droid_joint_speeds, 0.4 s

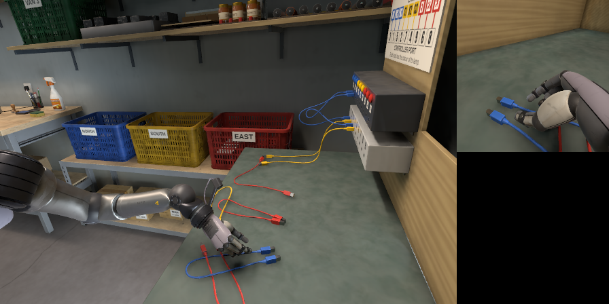R joints 42 -11 -99 114 116 -50 83, 240 -588 53, 32 -67 -67, -90 -43 0, 12, tips 13 22 105, 12 56 105, 5 36 62, -9 34 55. Torso joints 736. Base. Camera -259 -699 521, 89 25 -39, 23 -97 -7

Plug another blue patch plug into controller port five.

[-0.02, 0.08, 0.05, -0.09, 0.06, 0.04, 0.00, 0.82, -0.002, -0.005, -0.002, 0.001, 0.005, 0.001, 0.000, 0.000, 0.000, 0.000, 0.000, 0.000, 0.000, 0.000, 0.000, 0.000]
